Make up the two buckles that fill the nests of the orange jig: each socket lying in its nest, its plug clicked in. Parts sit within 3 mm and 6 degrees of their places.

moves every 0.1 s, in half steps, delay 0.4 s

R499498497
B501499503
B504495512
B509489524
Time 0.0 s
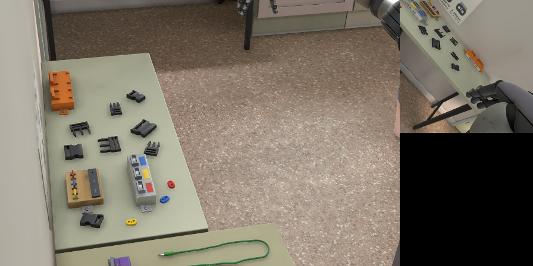C537 R548705677500600500402500480080t513490603i518589604m503590605r489590602e636692669

R496502500 B514483536
B518479547
B522475557
B525472566
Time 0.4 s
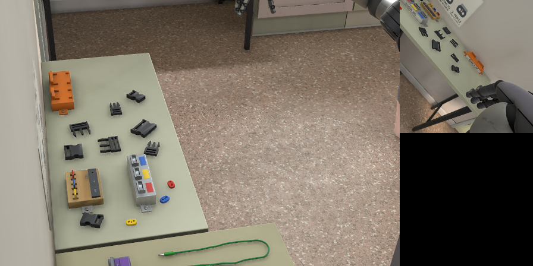C537 R545704676500600500402500478080t513490603i518589604m503590605r489590602e634692669

B528469572
B530468576
B531467579
B531467580
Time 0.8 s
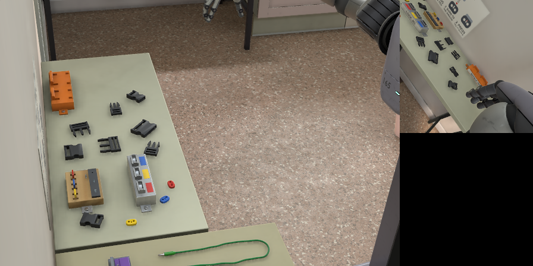C537 R520705666500600500407500464080t513490603i518589604m503590605r489590602e611692672

B530467578
B529468575
B527470570
B524473562
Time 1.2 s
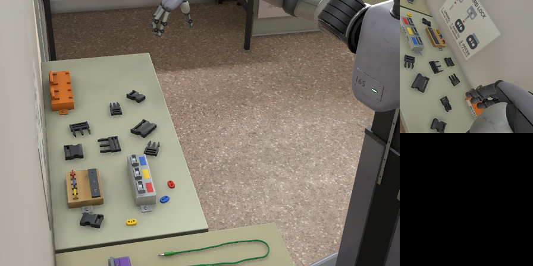C537 R485705644500600500417500444080t513490603i518589604m503590605r489590602e574692670

B520477553
B516481544
B512486533
B508491521
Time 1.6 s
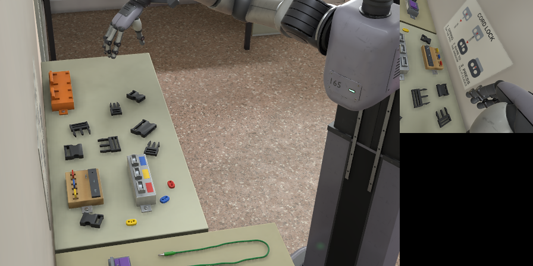C537 R457705615500600500431500427080t513490603i518589604m503590605r489590602e538692660

hold
hold
hold
hold
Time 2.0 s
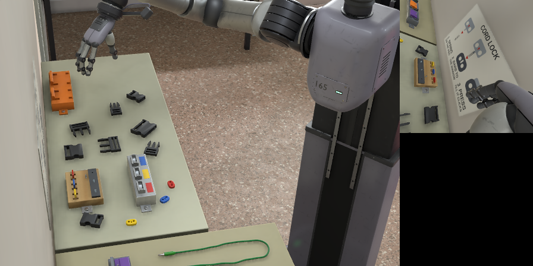C537 R445705597500600500440500420080t513490603i518589604m503590605r489590602e517692650

hold
hold
hold
hold
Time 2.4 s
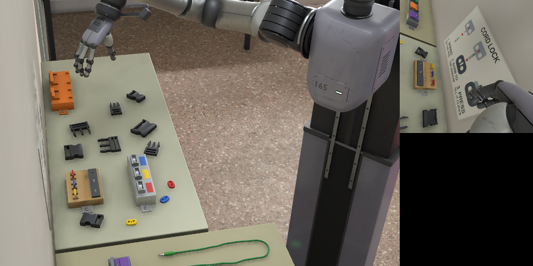C537 R445705597500600500441500419080t513490603i518589604m503590605r489590602e515692649

hold
Rr500499500
Ri501500500m501500500r500483501
Ri502500500r501456489
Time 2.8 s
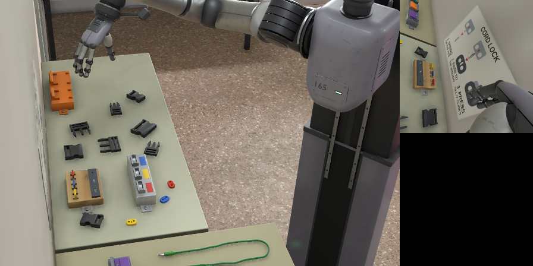C537 R445705596500600500441500419080t513490603i518589604m503590605r489590602e515692649

Rm502500500r502448464
Rr502466456
Rr501489467
hold
Rr500500495
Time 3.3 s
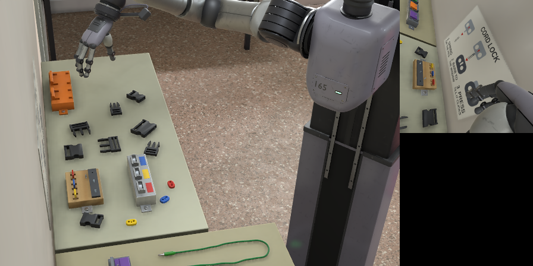C537 R445705596500600500441500419080t513490603i519589604m504590605r490568602e515692649

R500500496t500504501i500494501m500496500
R503506485500498500500t500512501i500485501m500488500
R502514468500494500500m500488500
R503526447500490500500t500511500i500495500m500488500
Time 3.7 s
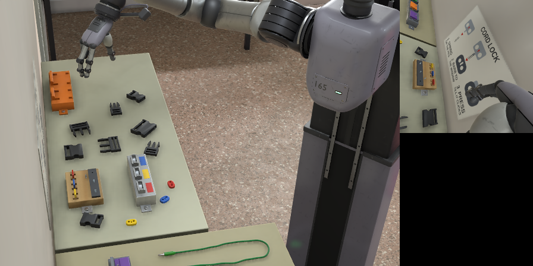C537 R445705596500600500441500419080t513489603i520589604m505590605r491534557e515692649

R503536426500488500500t500504500i500497500m500495500
R503548407500484500500t500502500i500499500m500499500
R505554393500482500500t500509500i500494500m500497500r500500499
R504560386500480500500t500502500i500499500m500498500r501500500
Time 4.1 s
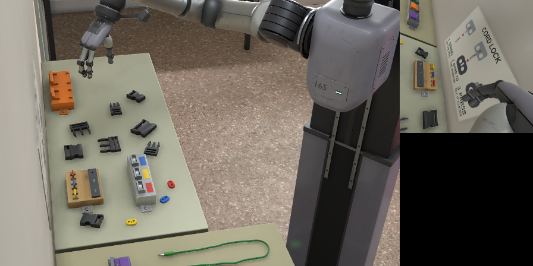C537 R445706595500600500442500419066t513499605i520576605m505580605r491534556e515692649

R504560383500480500500t500508500i500497500m500495500r500500499
R504562383499480502500t500498500i500501500m500500499r500500501
R504562383499480502500m500501500
R506562385499478502500
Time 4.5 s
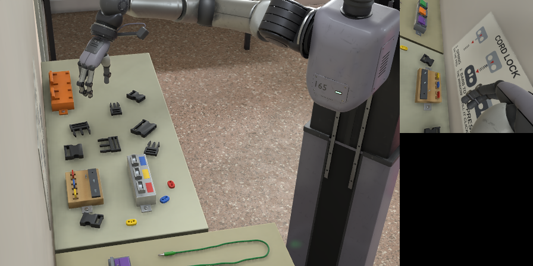C537 R445713581500600500449500414055t513505605i520573605m505574605r491534555e511689646

R506562385500478500500
R504564383500480500500
R503564385499480502500
R502564387499480502500
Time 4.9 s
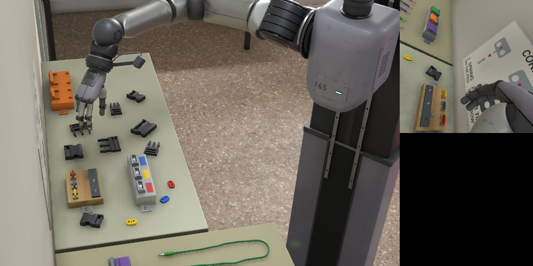C537 R445723562500600500459500409051t513508605i520572606m505572605r492534556e502682639

R502564390499480502500
R504562398499482502500
R505556411497486501500
R506548432497490501500
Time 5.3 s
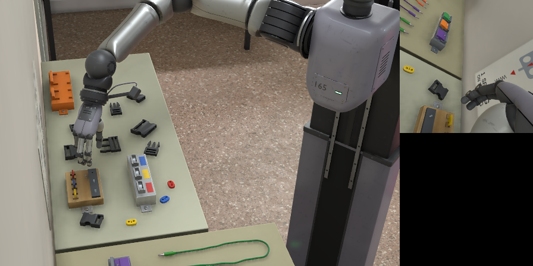C537 R446734543501600501471501404053t513506605i520572605m505573605r492534556e491669624

R506536454497492501500
R505522474
hold
hold
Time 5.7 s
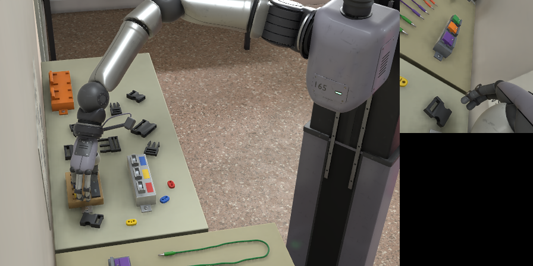C537 R446745526500600501481501402053t513506605i520572605m505573605r492534556e486667604

hold
R503498499
hold
hold
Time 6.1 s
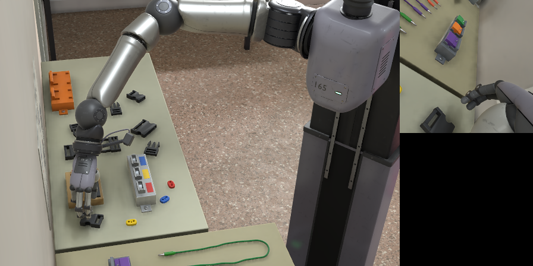C537 R446750520500600500484500401053t513506605i520572605m505573605r492534556e485671597

hold
R504496500
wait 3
R502518501t500504500i500496500m500496500
R502538501502500501500t500505500m500495500
R502552501i500496500m500495500
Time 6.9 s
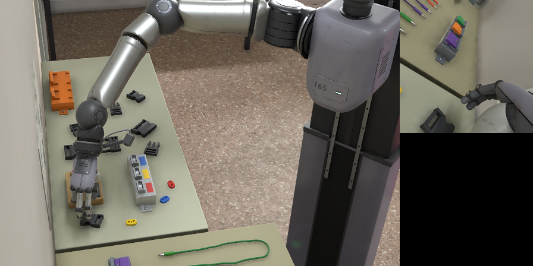C537 R447750520500600499484499401053t513506605i520572605m505573605r492534556e485671597

R502550501t500504500i500495500m500495500
R502538501t500504500i500495500m500495500
R502524501500500500500t500504500i500495500m500495500
Rt500504500i500495500m500495500
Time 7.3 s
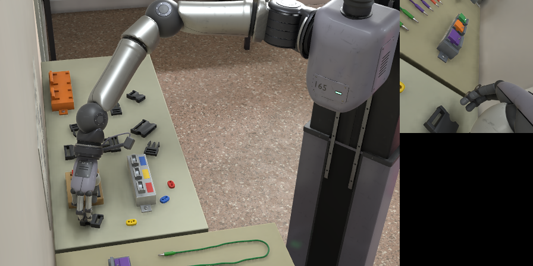C537 R446753520500600500484500401046t513510605i520569606m505569605r492534556e485672596

Rt500504500i500494500m500495500
Rt500504500i500494500m500495500
Rt500499500i500499500m500497500
Rt500507499i500497499m500498499r500500499
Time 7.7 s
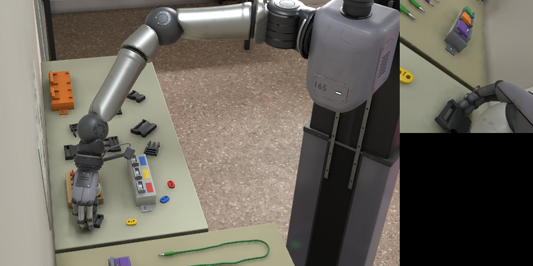C537 R446760520500600500484500401036t513514605i520563606m505563605r492534556e485676594

Rt501514497i500495498m500495498r500500497
Rt501520495i499492498m500493497
Rt501518496r500500498
Ri499491498m499491497r500500498
Ri499490498r500500498
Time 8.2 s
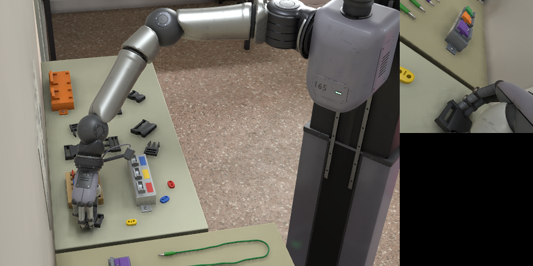C537 R446760520500600500484500401032t513515605i520559606m505559606r492534556e485676594

R503488502500502500500t502517496r500500498
R505472503500504500500
R510452511500512500500r500500498
R515436521500522500500
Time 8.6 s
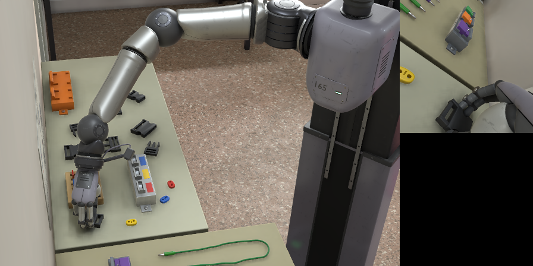C537 R446760520500600500484500401029t513517604i520559605m505559605r492534553e485676594

R522430533500534500500
R527432539500540500500t501518496r500501498e514394526
R532442542500544500500e526372493
R534450543501546498500
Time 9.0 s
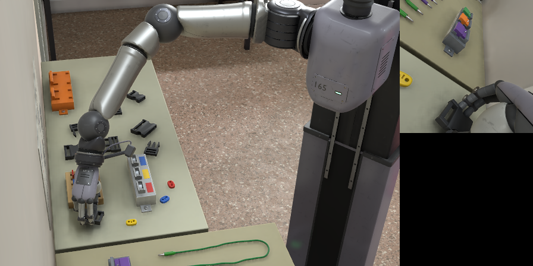C537 R447757521500600500482500402029t513517604i520559605m505559605r492534550e485673595

R530454550501550498500
R524454556501552498500r500501499e584360366
R520456558500552500500
R520460554499550502500
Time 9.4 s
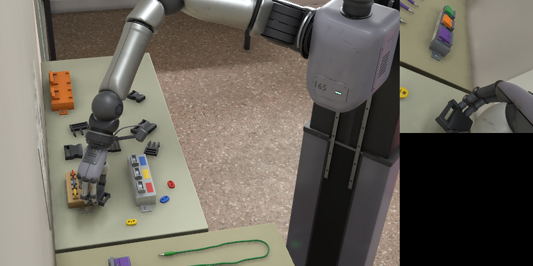C537 R451746526500600500463500407029t513517604i520559605m505559605r492535548e487657599

R521464552501550503500
R523468548502548501500
R526470548502548501500
R527472546502548501500
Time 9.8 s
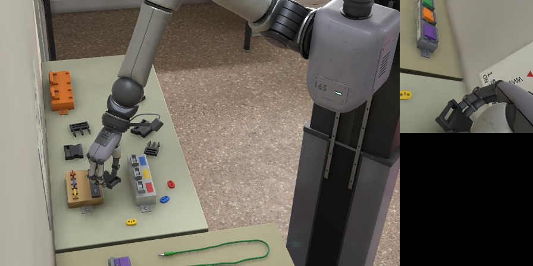C537 R456739534501600500439501421029t513517604i520559605m505559605r492536547e499633580

R527474546502548501500
R527478546500548500500
R527480546500548500500
R529482547500548500500
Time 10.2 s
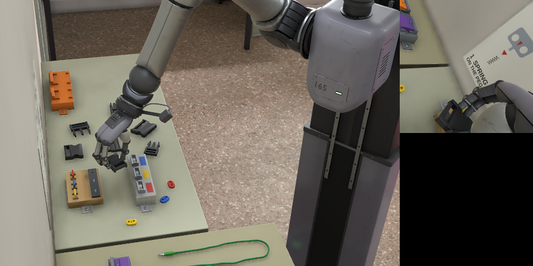C537 R459734542500600500419500441029t513517604i520559605m505559605r492536547e511625568

R529484547500548500500
R530486546500546500500
R528490545500546500500
R528496545503546499500
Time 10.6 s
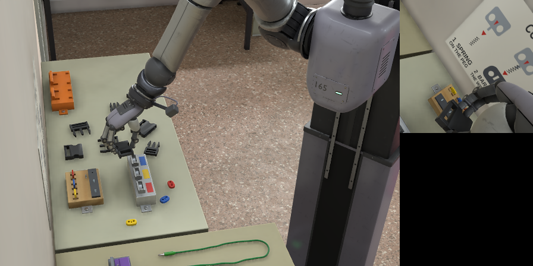C537 R463730550500600500406500465029t513517604i520559605m505559605r492536547e520621561

R524504540503542499500
R521514530502532501500
R514516519500522500500
R508512510
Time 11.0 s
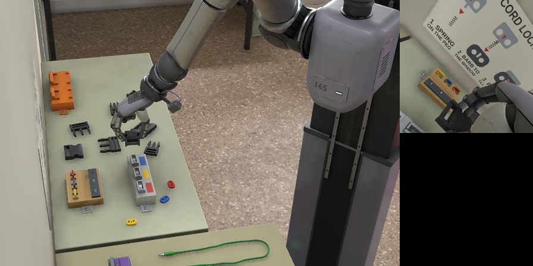C537 R468728558500600499400500492029t513517604i520559605m505559605r492536547e528620556

hold
hold
hold
hold
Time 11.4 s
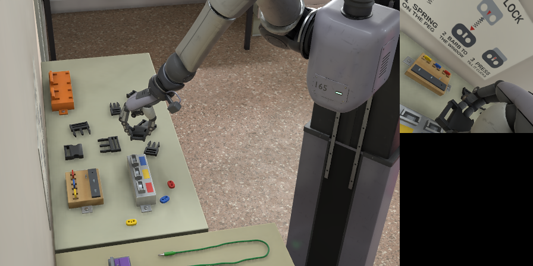C537 R471729563500600500401500512029t513517604i520559605m505559605r492536547e532623550

B498495498
B493485495
B488473492
B484463489
B480454486
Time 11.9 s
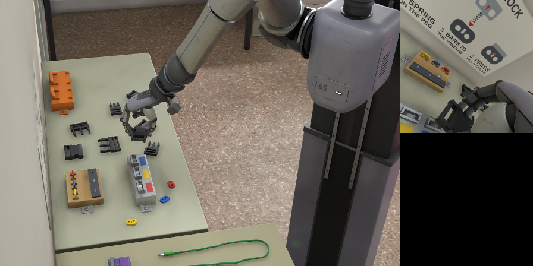C537 R471730564500600500401500514029t513517604i520559605m505559605r492536547e532624550

B476448483
B474443481
B473440480
B472438480
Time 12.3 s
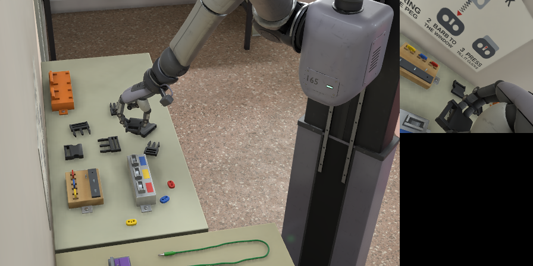C537 R466730575500600500401500517029t513517604i520559605m505559605r492536547e526624560

B473439481
B474443482
B477448483
B480455485
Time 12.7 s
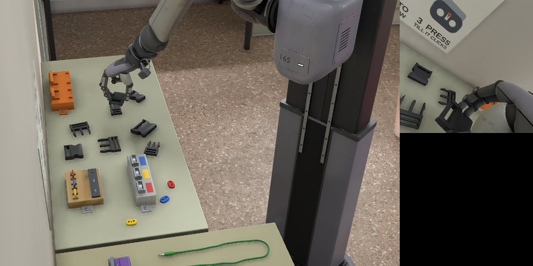C537 R453730606500600500402500522029t513517604i520559605m505559605r492536547e512624587

B484463488
B488473492
B493484495
hold
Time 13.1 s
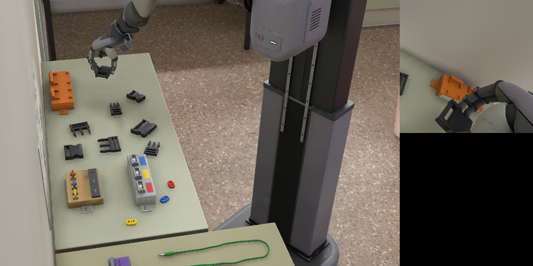C537 R441730637500600500404500527029t513517604i520559605m505559605r492536547e500624615

hold
hold
hold
Rt500518496m501492498
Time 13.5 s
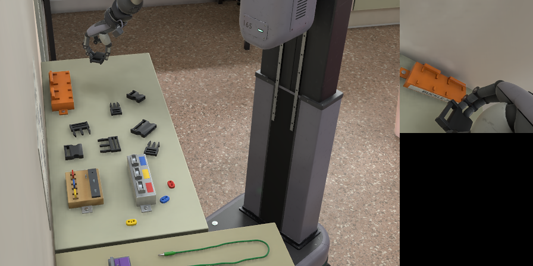C537 R436730654500600500404500530029t513517604i520559605m505559605r492536547e494624629

hold
R503498499
hold
hold
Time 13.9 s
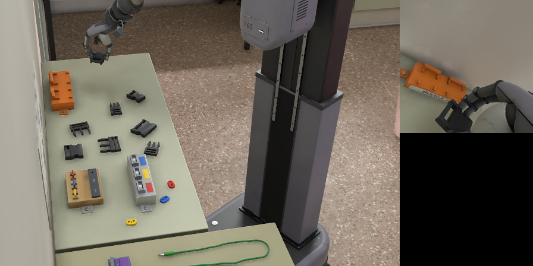C537 R436730652500600500404500530029t513517604i520559605m505559605r492536547e494624629

hold
R501512498t503518496
R498528496
R496550495
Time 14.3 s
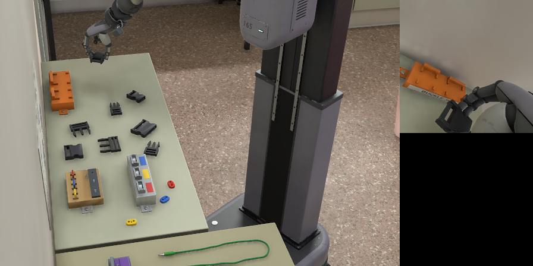C537 R436730653500600500405500530029t511517604i520559605m506559605r492536547e494624630

R495568497
R495586497
R495598497500498500500
R498598496
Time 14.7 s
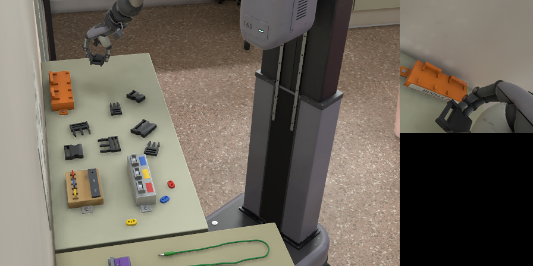C537 R436733653500600500405500530029t512517604i520559605m506559605r492536547e492625629

R499588497
R501568498
R503550499
R503530499
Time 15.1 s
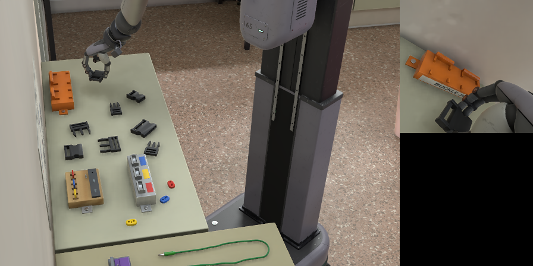C537 R434747652500600500404500529029t512517604i520559605m506559605r492536547e485636624

hold
Rt503518496m499492497
hold
hold
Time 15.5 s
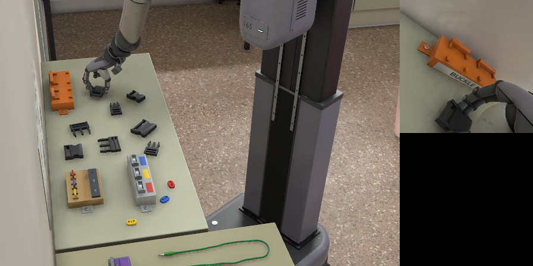C537 R434759652500600500404500529029t512517604i520559605m506559605r492536547e479648621

Rt501509498i499495499m500496499
R503500499t499500500i500499500m501500500
Rt499499500i500502500m500502500
Rt499498500i500503500m500503500
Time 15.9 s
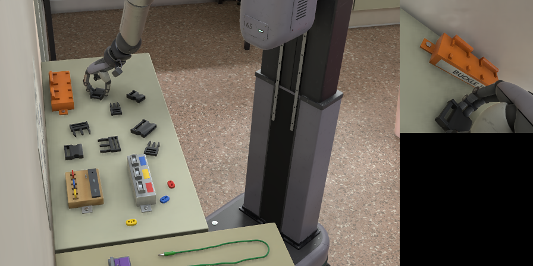C537 R434760652500600500404500529029t513517604i520559605m506559605r492536547e479650621

Rt500497500i500504500m500504500
R500498500t500493500i500508500m500508500r500499502
R500488500t500492500i500511500m500511500r500499504
R502474501r500499504
